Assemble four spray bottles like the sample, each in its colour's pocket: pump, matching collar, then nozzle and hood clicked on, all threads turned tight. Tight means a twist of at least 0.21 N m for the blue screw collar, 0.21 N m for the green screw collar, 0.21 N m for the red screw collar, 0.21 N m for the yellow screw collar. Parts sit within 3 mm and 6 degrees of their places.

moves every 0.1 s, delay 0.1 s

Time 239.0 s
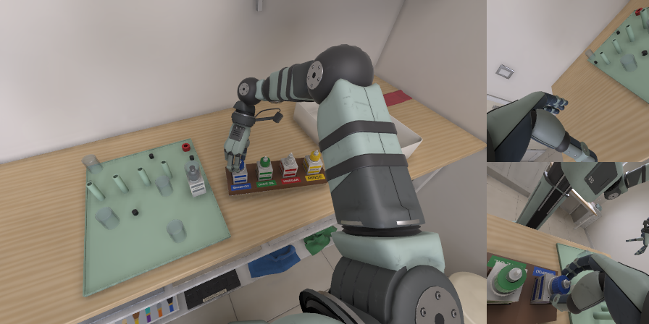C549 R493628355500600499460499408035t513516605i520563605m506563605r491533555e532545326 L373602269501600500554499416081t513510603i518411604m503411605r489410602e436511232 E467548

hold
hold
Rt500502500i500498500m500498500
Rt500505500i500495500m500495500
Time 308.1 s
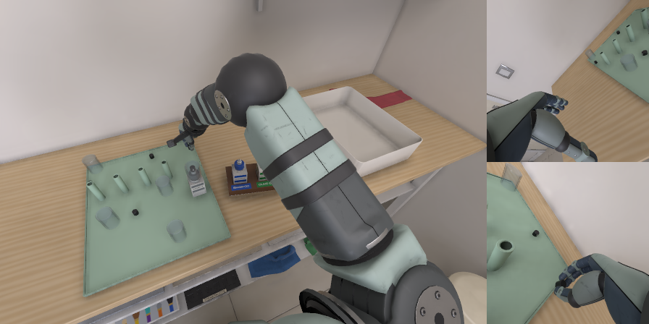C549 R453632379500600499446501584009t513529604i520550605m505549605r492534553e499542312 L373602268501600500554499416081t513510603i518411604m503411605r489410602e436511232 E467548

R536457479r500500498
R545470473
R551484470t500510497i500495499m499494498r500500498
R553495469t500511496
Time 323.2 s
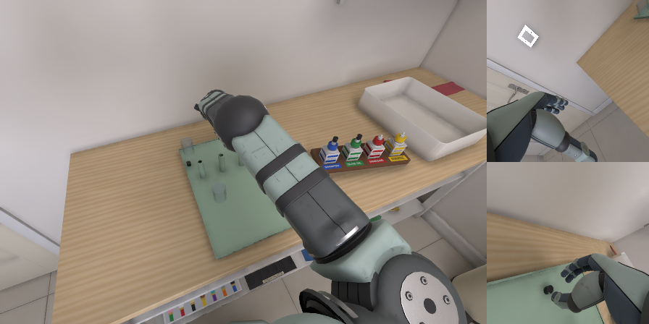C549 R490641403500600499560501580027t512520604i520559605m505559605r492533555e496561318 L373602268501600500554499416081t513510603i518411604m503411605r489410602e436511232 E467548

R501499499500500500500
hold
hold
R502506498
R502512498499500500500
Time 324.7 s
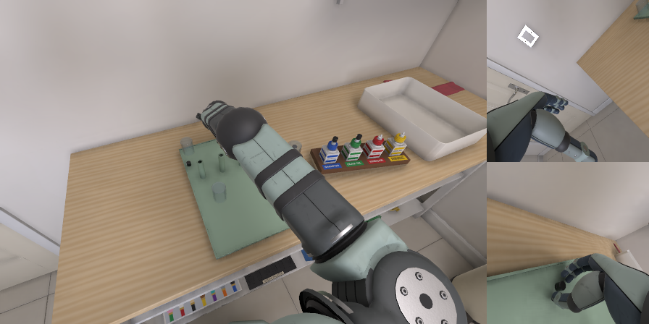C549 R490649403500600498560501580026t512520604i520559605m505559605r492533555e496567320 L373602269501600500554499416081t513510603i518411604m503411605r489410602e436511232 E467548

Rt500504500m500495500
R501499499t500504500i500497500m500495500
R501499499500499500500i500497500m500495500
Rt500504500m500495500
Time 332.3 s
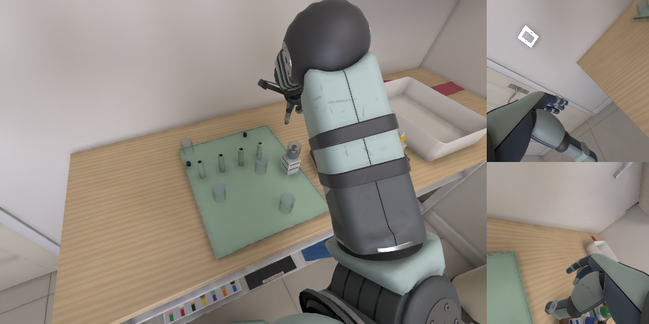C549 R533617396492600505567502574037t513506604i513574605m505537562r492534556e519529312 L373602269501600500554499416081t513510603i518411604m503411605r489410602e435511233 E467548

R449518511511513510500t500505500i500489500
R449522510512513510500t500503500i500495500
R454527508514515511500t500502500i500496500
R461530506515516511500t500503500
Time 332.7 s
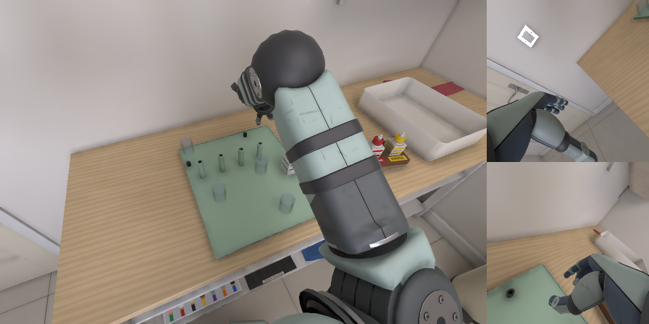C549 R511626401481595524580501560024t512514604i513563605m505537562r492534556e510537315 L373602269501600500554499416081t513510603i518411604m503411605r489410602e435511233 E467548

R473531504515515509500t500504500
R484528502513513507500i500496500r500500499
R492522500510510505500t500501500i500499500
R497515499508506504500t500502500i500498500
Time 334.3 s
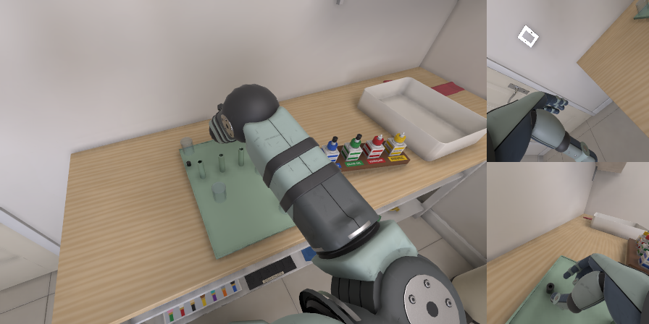C549 R500643405477582552592501539019t513518604i513561605m505537562r492534556e499557320 L373602269501600500554499416081t513510603i518411604m503411605r489410602e436511233 E467548

R497512507
R497510506
R498505503
R500501500
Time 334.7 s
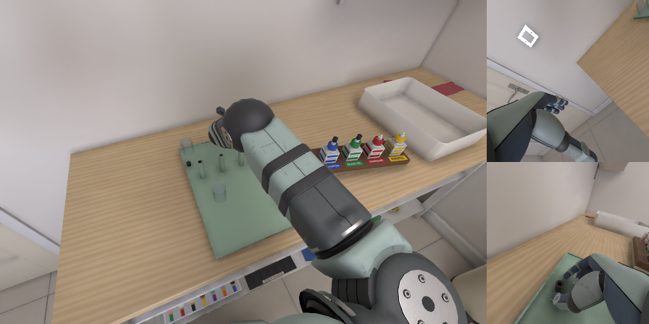C549 R499649409478582553592501538019t513518604i513561605m505537562r492534556e499565321 L373602269501600500554499416081t513510603i518411604m503411605r489410602e436511233 E467548

hold
hold
hold
Re502504503
Re509504507
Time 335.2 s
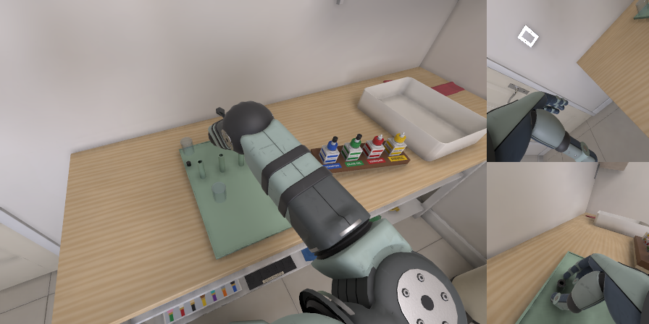C549 R498649409478582553592501538019t513518604i513561605m505537562r492534556e499565321 L373602269501600500554499416081t513510603i518411604m503411605r489410602e436511233 E467548

Re513504509
R501499499e514505509
Re511507508
R501500499t500503500i500497500
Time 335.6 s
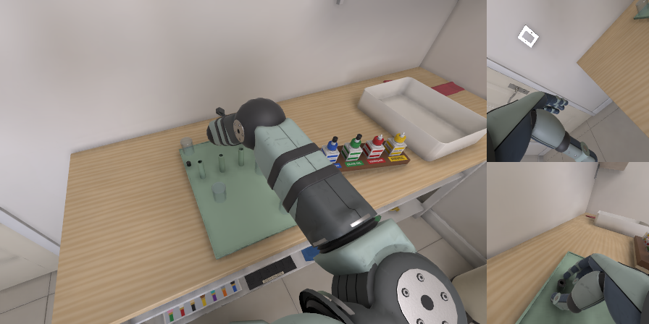C549 R498649409478582553592501538019t513518604i513561605m505537562r492534556e504566324 L373602269501600500553499416081t513510603i518411604m503411605r489410602e436511233 E467548

R501500499500501501500t500505500i500495500
hold
Rt500504500i500495500
Rt500504500i500495500
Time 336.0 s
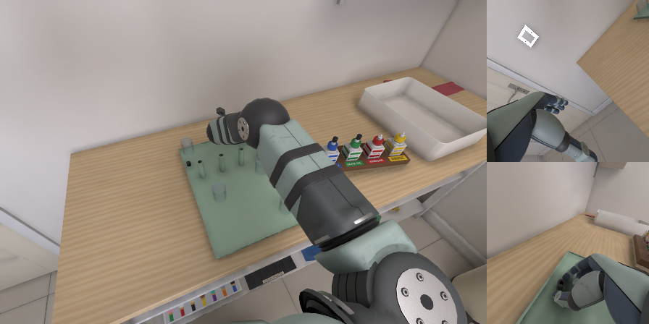C549 R499649409477582553593501537012t513522604i513557605m505537562r492534556e506567325 L373602269501600500554499416081t513510603i518411604m503411605r489410602e436511233 E467548

Rt500504500i500495500
Rt500504500i500495500
Rt500504500i500495500
Rt500504500i501494500
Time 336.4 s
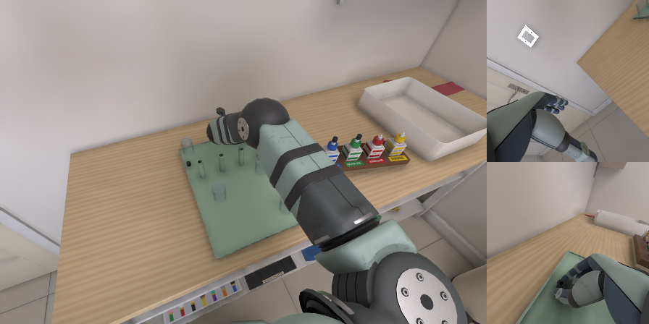C549 R499649409477582553593501538006t513526605i513552606m505537562r492534556e505567325 L373602269501600500554499416081t513510603i518411604m503411605r489410602e436511233 E467548

Rt500503499i501496499r500500499
R500496499t500507498i501492497m500500498r500500498
R501488499t501512496i502489495m500500497r500500497
R501477497499499499500i501490496
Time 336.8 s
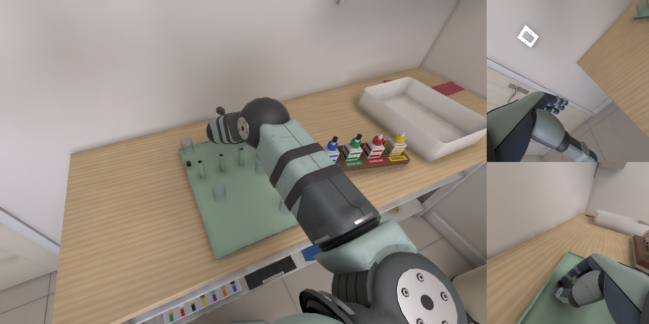C549 R498648409477582553593501538004t513527605i513550605m505537562r492534555e505566325 L373602269501600500554499416081t513510603i518411604m503411605r489410602e436511232 E467548

R502467495496498498500t501513496i501489496m500500497r500500498
R502462487491496496500r500500498
R503462472483492492500m500500497r500500498
R502468458477489488500
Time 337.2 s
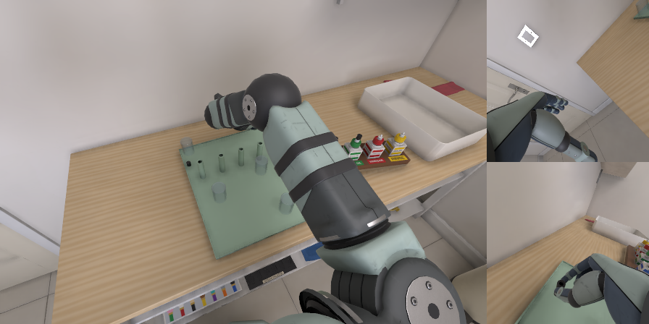C549 R499635405479588544591501542003t513528604i513550605m505537558r492534552e508554323 L373602268501600500554499416081t513510603i518411604m503411605r489410602e436511232 E467548

R502478450474488485500m500500497r500500498
R502488446472488483500
R501494445472487481500
R501498444474487480500t502512496m500500498r500501498
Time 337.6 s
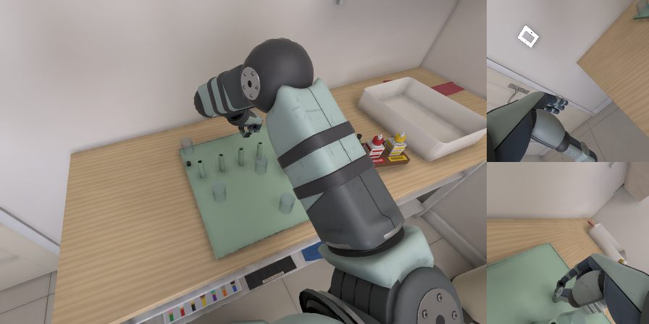C549 R500626383496600504582501558003t512528604i513550605m505537555r492534550e507539315 L373602269501600500554499416081t513510603i518411604m503411605r489410602e435511233 E467548

R501500444475487479500
R500504444476488478500e468509481
R500510446477488477500i502488496m500501498r500501499
R500521455481489479500
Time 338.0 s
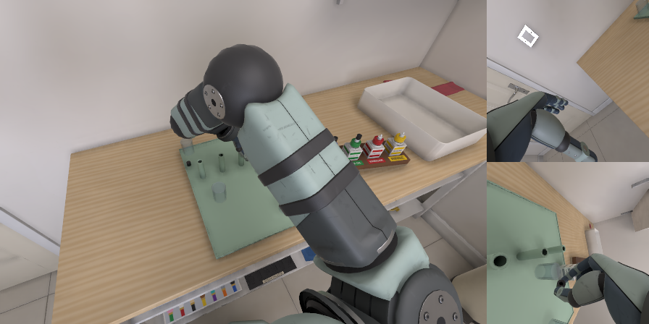C549 R501627358530591471569500572003t513528604i513550605m505537554r492535548e496538306 L373602269501600500554499416081t513510603i518411604m503411605r489410602e436511233 E467548

R499532472487492484500e474536499
R500536487492495490500
R501531496495497494500
R501520499497499497500
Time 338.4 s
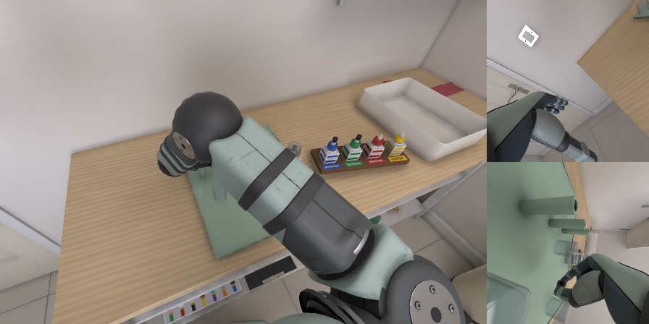C549 R502640347552576460561500580004t513528604i513550605m505538552r492536548e485551304 L373602269501600500554499416081t513510603i518411604m503411605r489410602e436511233 E467548

hold
R501501499
hold
hold
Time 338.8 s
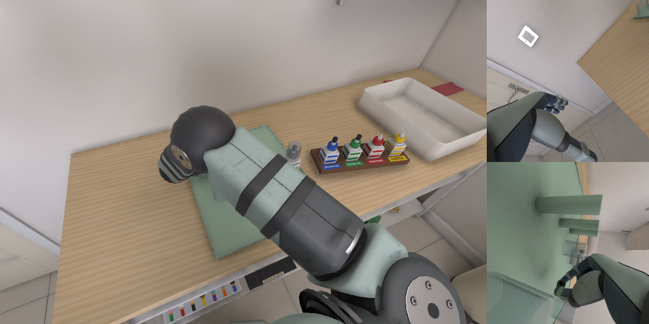C549 R502643347553574459560501580004t513528604i513550605m505538552r492536548e483556305 L373602269501600500554499416081t513510603i518411604m503411605r489410602e436511233 E467548

hold
hold
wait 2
R502505501500499499500
R503510501
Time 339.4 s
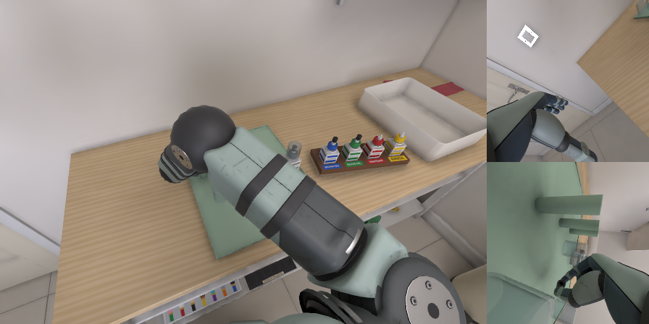C549 R502643347553575459560501580004t513528604i513550605m505538552r492536548e483556305 L373602269501600500553499416081t513510603i518411604m503411605r489410602e436511233 E467548

R502512500
R501510500
R501508500
R501506499
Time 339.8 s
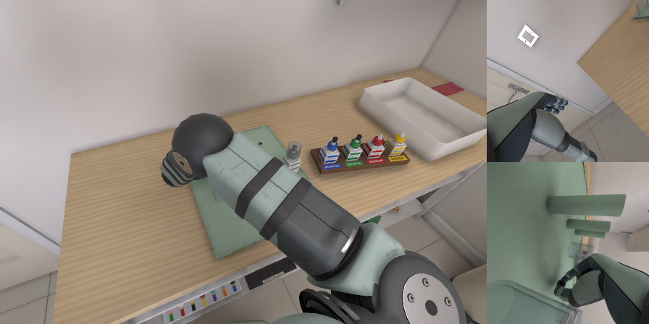C549 R502648347554574460560500580004t513528604i513550605m505538552r492536548e483560305 L373602269501600500554499416081t513510603i518411604m503411605r489410602e436511233 E467548

R501503499
hold
hold
Rt500506498i501494498
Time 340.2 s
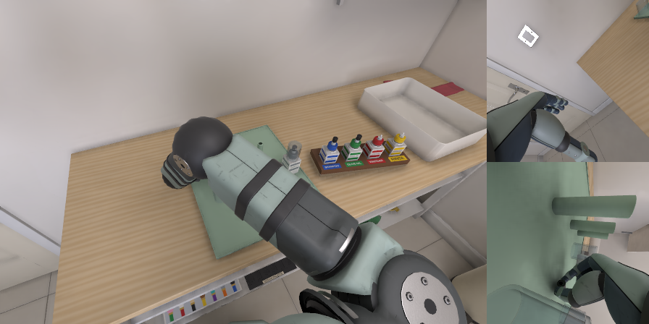C549 R502649348554574460560500580003t513528604i513550605m505538552r492536548e482562306 L373602269501600500554499416081t513510603i518411604m503411605r489410602e436511233 E467548

Rt501500500i500499500
Rt500499500i500501500
hold
Rt500499500i500501500
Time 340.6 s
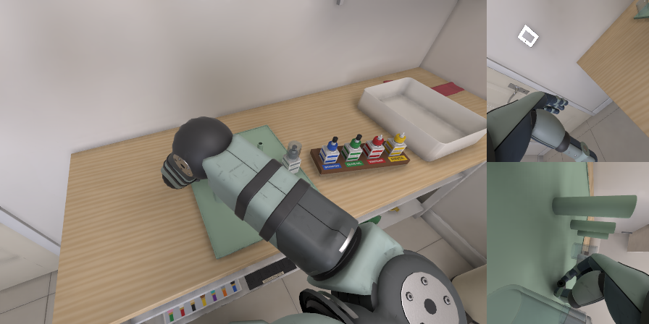C549 R502649347554574460560500580005t513527604i513551606m505538552r492536548e482562306 L373602269501600500554499416081t513510603i518411604m503411605r489410602e436511233 E467548

R502499499i500501500
R502490499t500495500i499506500m500500501
R501479500500499500500t500491500i499510499m500500502r500499504
R499467499500492500500i500508500m500499506r500498505e504474493
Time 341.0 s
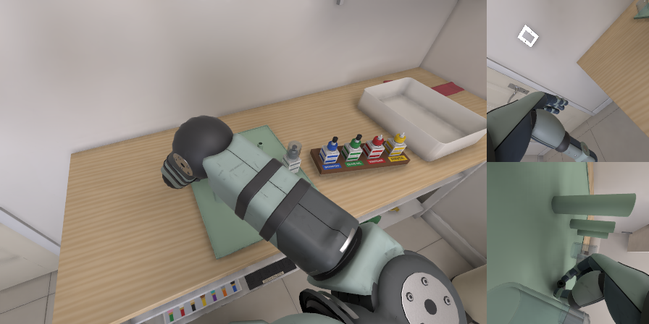C549 R502648347554574460560500580008t513525604i513553606m505538552r492536548e483560306 L373602269501600500554499416081t513510603i518411604m503411605r489410602e436511233 E467548

R494459497500484500500t500495500m500499507r500498505e508464490
R484458497500474499500m500499506r500499504e507462484
R475463496500466499500m500500504r500500503e506464479
R469472495499462499500m500500503e508469481
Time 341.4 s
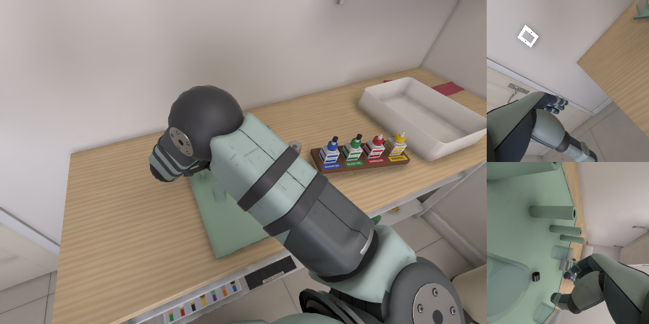C549 R498632347562574473539500592019t512518604i513561606m505537559r492533553e485545301 L373602269501600500554499416081t513510603i518411604m503411605r489410602e436511233 E467548

R466479494499461499500e508474483
R467485492500461499500e510479490
R468489490500461499500e512481493
R469493489500461500500e514483496
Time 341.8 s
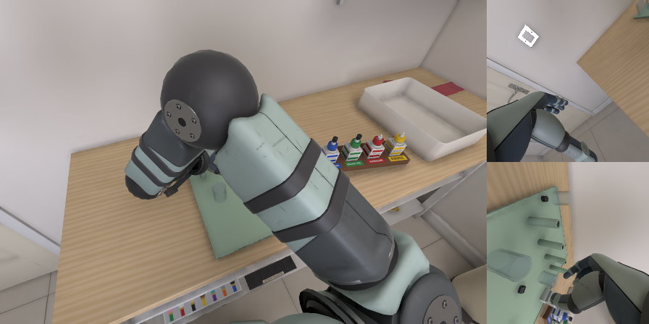C549 R484622346567573511482501598019t512517604i513562606m505537562r492534555e490533294 L373602269501600500553499416081t513510603i518411604m503411605r489410602e436511233 E467548

R470495487500460500500e517486503
R472497485500460500500e518488505
R474498484500461500500e518488504
R475499483500461500500
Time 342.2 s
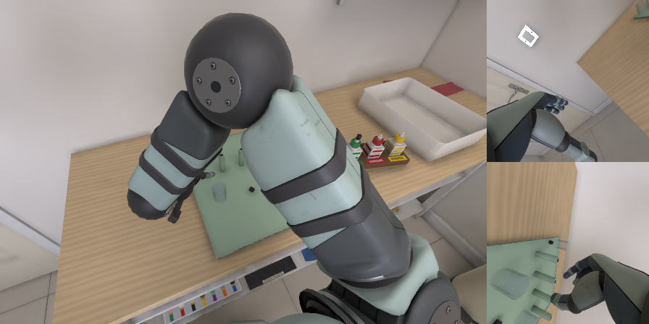C549 R470620342550573547430501571019t512517604i513562606m505537562r492534555e496526293 L373602269501600500553499416081t513510603i518411604m503411605r489410602e436511233 E467548

R476500481500461500500e524490510
R477501479500460500500
R479501477500460500500
R481501477500461500500
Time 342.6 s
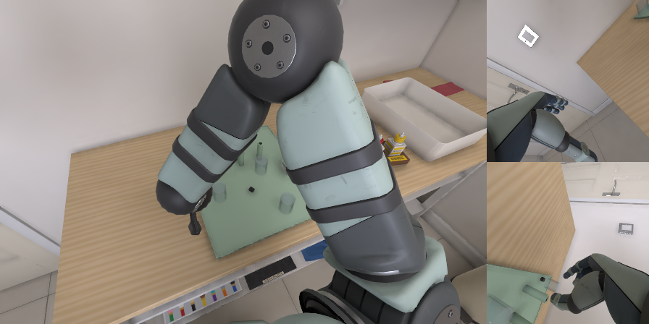C549 R457620334515573567402501521019t512517604i513562606m505537562r492534555e507522298 L373602269501600500553499416081t513510603i518411604m503411605r489410602e436511233 E467548

R482501476500462500500
R482500474500461501500
R482499472500460501500
R484499473500463501500
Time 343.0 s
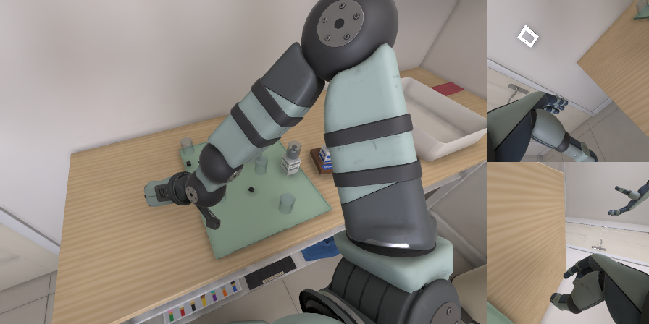C549 R447620323476572565406500465019t512517604i513562606m505537562r492534555e525527312 L373602269501600500553499416081t513510603i518411604m503411605r489410602e435511233 E467548

R487500475500467501500
R490501479500474500500
R493500485500481500500
R497500491500490500500
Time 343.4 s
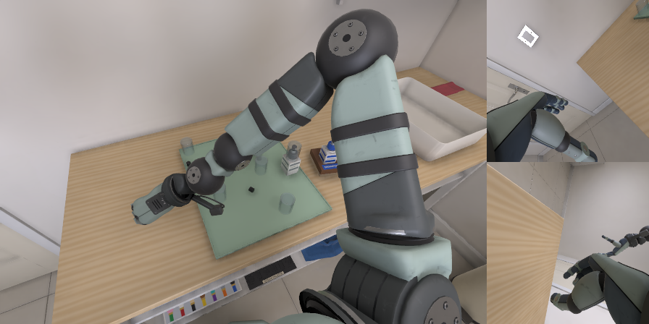C549 R441619313448571547433500426019t512517604i513562606m505537562r492534555e531533319 L373602269501600500554499416081t513510603i518411604m503411605r489410602e435511233 E467548

hold
hold
hold
hold
B499495500
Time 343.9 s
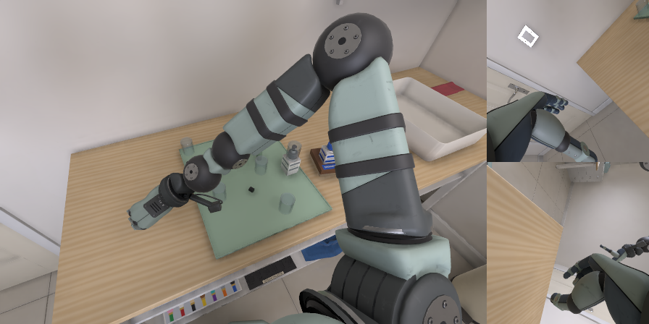C549 R440619311444571542440499420019t512517604i513562606m505537562r492534555e530534320 L373602269501600500554499416081t513510603i518411604m503411605r489410602e435511233 E467548

B498485500
B496472500
B495461500
B493452500
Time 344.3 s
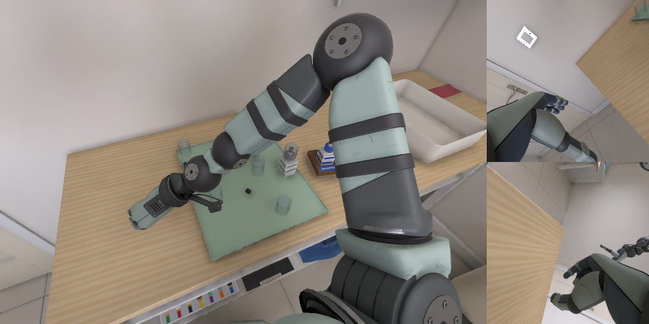C549 R441619311444572542439500420019t512517604i513562606m505537562r492534555e533534321 L374603269501600500553499416081t513510603i518411604m503411605r489410602e438511234 E467548

B492445500
B492439500
B491436500
B491435500
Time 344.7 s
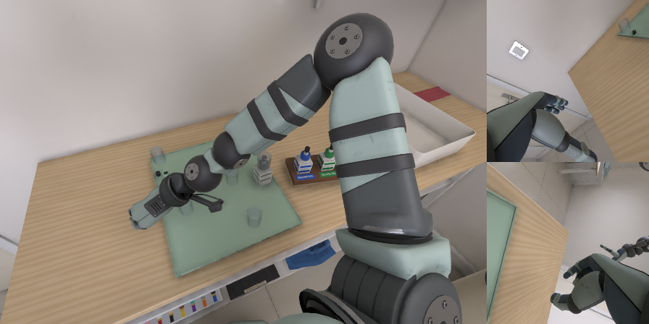C549 R440619311444571542439499420019t512517604i513562606m505537562r492534555e531534320 L373602269501600500553499416081t513510603i518411604m503411605r489410602e436511233 E467548

B491436500
B492440499
B492445499
B493453500
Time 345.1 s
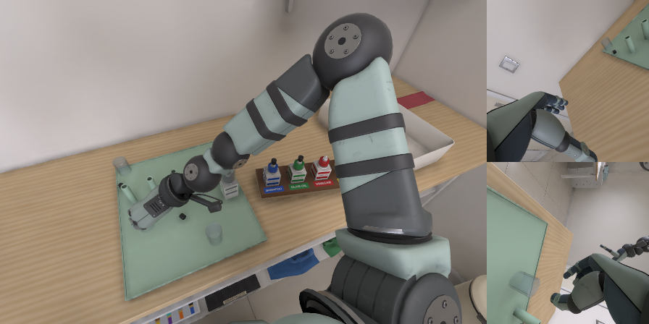C549 R439619310444571542439499420019t512517604i513562606m505537562r492534555e529534319 L373602269501600500554499416081t513510603i518411604m503411605r489410602e435511233 E467548

B495462501
B497473500
B498484500
hold
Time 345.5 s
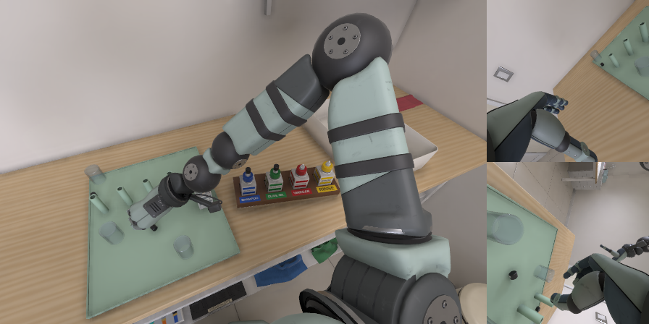C549 R439619310444571542439499420019t512517604i513562606m505537562r492534555e528534319 L372602268500600500554499416081t513510603i518411604m503411605r489410602e434511232 E467548

hold
hold
hold
hold
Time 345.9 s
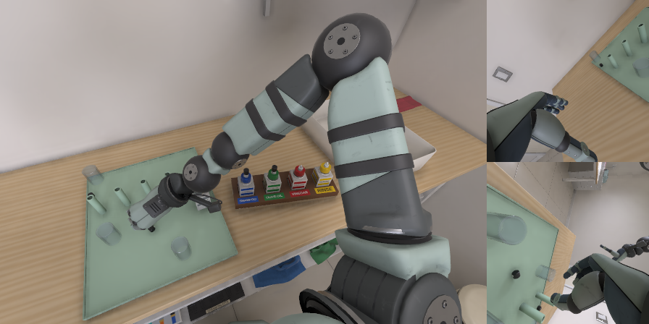C549 R440619311444571542439500420019t512517604i513562606m505537562r492534555e531534320 L373602269501600500554499416081t513510603i518411604m503411605r489410602e436511233 E467548

R502506501
R500512500
R499515500
R499515501500499500500
